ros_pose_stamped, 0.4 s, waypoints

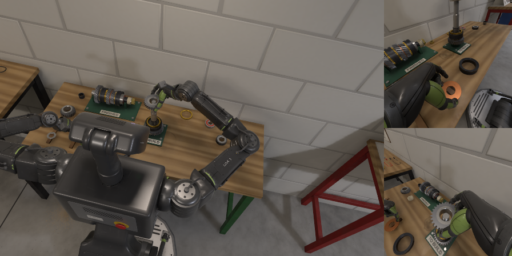R 478 12 1015, -21 47 -85, 90 44 2, 53, tips 15 -1 125, 14 90 126, 6 45 63, -10 43 56, -22 41 51. L 310 251 826, -25 -45 -86, -87 50 -1, 41, tips 15 -9 124, 15 -86 125, 6 -44 74, -10 -40 66, -21 -39 60. Base. Camera -280 -214 1895, 60 3 -80, 20 -97 12
right_pose: {position: {x: 0.4780, y: 0.0122, z: 1.0152}, orientation: {x: -0.506, y: -0.819, z: -0.152, w: 0.223}}
right_gripper: {position: 0.0531}
right_thumb: {thumb_x: 0.0145, thumb_y: -0.0006, thumb_z: 0.1252}
right_index: {index_x: 0.0141, index_y: 0.0901, index_z: 0.1257}
right_middle: {middle_x: 0.0063, middle_y: 0.0448, middle_z: 0.0630}
right_ring: {ring_x: -0.0101, ring_y: 0.0432, ring_z: 0.0558}
right_little: {little_x: -0.0218, little_y: 0.0414, little_z: 0.0513}
left_pose: {position: {x: 0.3096, y: 0.2512, z: 0.8258}, orientation: {x: 0.483, y: -0.833, z: 0.139, w: 0.230}}
left_gripper: {position: 0.0411}
left_thumb: {thumb_x: 0.0153, thumb_y: -0.0086, thumb_z: 0.1242}
left_index: {index_x: 0.0150, index_y: -0.0857, index_z: 0.1250}
left_middle: {middle_x: 0.0064, middle_y: -0.0438, middle_z: 0.0740}
left_ring: {ring_x: -0.0102, ring_y: -0.0401, ring_z: 0.0658}
left_little: {little_x: -0.0213, little_y: -0.0392, little_z: 0.0597}
base: {forward: 0.0000, left: 0.0000, turn_left: 0.000}

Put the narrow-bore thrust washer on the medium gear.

right_pose: {position: {x: 0.4775, y: 0.0116, z: 0.9487}, orientation: {x: -0.506, y: -0.819, z: -0.151, w: 0.223}}
right_gripper: {position: 0.0379}
right_thumb: {thumb_x: 0.0191, thumb_y: 0.0405, thumb_z: 0.1221}
right_index: {index_x: 0.0181, index_y: 0.0503, index_z: 0.1196}
right_middle: {middle_x: 0.0063, middle_y: 0.0449, middle_z: 0.0629}
right_ring: {ring_x: -0.0102, ring_y: 0.0435, ring_z: 0.0556}
right_little: {little_x: -0.0213, little_y: 0.0412, little_z: 0.0519}
left_pose: {position: {x: 0.3096, y: 0.2512, z: 0.8259}, orientation: {x: 0.483, y: -0.833, z: 0.138, w: 0.230}}
left_gripper: {position: 0.0410}
left_thumb: {thumb_x: 0.0154, thumb_y: -0.0085, thumb_z: 0.1242}
left_index: {index_x: 0.0151, index_y: -0.0854, index_z: 0.1248}
left_middle: {middle_x: 0.0064, middle_y: -0.0439, middle_z: 0.0737}
left_ring: {ring_x: -0.0103, ring_y: -0.0404, ring_z: 0.0653}
left_little: {little_x: -0.0209, little_y: -0.0393, little_z: 0.0598}
